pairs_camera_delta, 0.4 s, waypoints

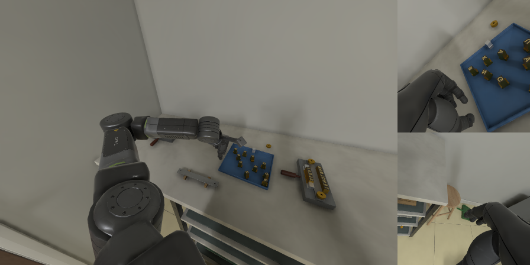R 473 329 -71, 7 82 57, 82 -37 44, 96, tips 15 -12 123, 21 106 124, 4 106 125, -13 107 122, -28 104 102. L 106 100 598, 5 81 58, -50 52 -69, 9, tips 15 -30 125, 16 -64 125, 6 -43 74, -10 -40 66, -22 -39 60. Base. Head 56 32. Camera 502, -7 -82 -57

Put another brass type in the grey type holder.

R: position x=+1 y=+0 z=+0 rotation rx=+0.0 ry=-0.1 rz=+0.1 | L: position x=+128 y=+52 z=-79 rotation rx=-0.3 ry=+2.8 rz=+1.6 grip=+1 thumb thumb_x=+0 thumb_y=+0 thumb_z=+0 index index_x=+0 index_y=+1 index_z=+0 middle middle_x=+0 middle_y=+0 middle_z=+0 ring ring_x=+0 ring_y=+0 ring_z=+0 little little_x=+0 little_y=+0 little_z=+0 | base forward=+0 left=+0 turn_left=+0.0
